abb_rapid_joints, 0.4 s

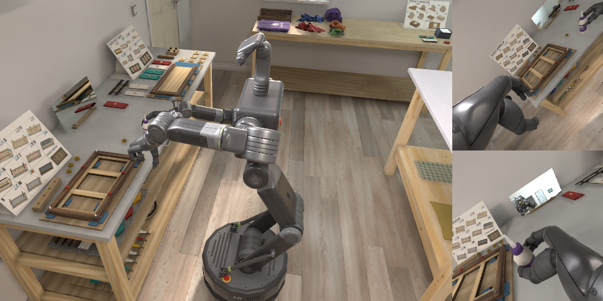R joints 19 25 -21 102 20 -39 86, 579 -137 127, 49 78 -40, 85 -53 -1, 34, tips 15 21 124, 24 70 126, 6 70 125, -10 42 56, -22 42 51. L joints 27 128 -19 118 -50 49 172, 332 396 361, 0 -1 -100, -95 30 0, 46, tips 15 -16 124, 24 -77 125, 6 -77 125, -10 -40 66, -22 -39 60. Torso joints 385. Base. Camera -103 1221 1119, 15 -77 -62, -98 -20 1
T_ROB_R: MoveAbsJ [19.2,24.9,-21.3,101.8,20.3,-39.1,86.5], vmax, fine, tool0;
T_ROB_R: g_MoveTo 34.2;
T_ROB_R: Set_thumb [14.6,20.9,124.3];
T_ROB_R: Set_index [24.0,69.7,125.8];
T_ROB_R: Set_middle [5.9,70.5,125.2];
T_ROB_R: Set_ring [-9.9,42.1,56.3];
T_ROB_R: Set_little [-22.1,41.6,50.9];
T_ROB_L: MoveAbsJ [27.1,127.9,-18.8,118.2,-49.5,48.8,172.2], vmax, fine, tool0;
T_ROB_L: g_MoveTo 45.9;
T_ROB_L: Set_thumb [14.8,-16.1,124.2];
T_ROB_L: Set_index [23.7,-76.9,125.2];
T_ROB_L: Set_middle [5.7,-77.0,124.8];
T_ROB_L: Set_ring [-10.2,-39.9,65.7];
T_ROB_L: Set_little [-21.6,-38.9,59.8];
Set_torso [384.5];
Set_base [0.0,0.0,0.0];

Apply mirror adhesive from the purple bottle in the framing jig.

T_ROB_R: MoveAbsJ [16.8,25.2,-11.6,115.8,13.4,-56.5,95.7], vmax, fine, tool0;
T_ROB_R: g_MoveTo 19.5;
T_ROB_R: Set_thumb [15.9,38.8,120.4];
T_ROB_R: Set_index [22.8,60.5,123.8];
T_ROB_R: Set_middle [5.6,62.6,123.0];
T_ROB_R: Set_ring [-9.9,42.4,56.0];
T_ROB_R: Set_little [-21.5,41.0,51.3];
T_ROB_L: MoveAbsJ [27.1,127.9,-18.7,118.2,-49.5,48.8,172.2], vmax, fine, tool0;
T_ROB_L: g_MoveTo 46.0;
T_ROB_L: Set_thumb [14.9,-16.4,124.2];
T_ROB_L: Set_index [23.7,-76.2,125.1];
T_ROB_L: Set_middle [5.8,-76.9,124.9];
T_ROB_L: Set_ring [-10.4,-40.1,65.8];
T_ROB_L: Set_little [-21.3,-39.1,59.1];
Set_base [0.1,0.2,0.0];
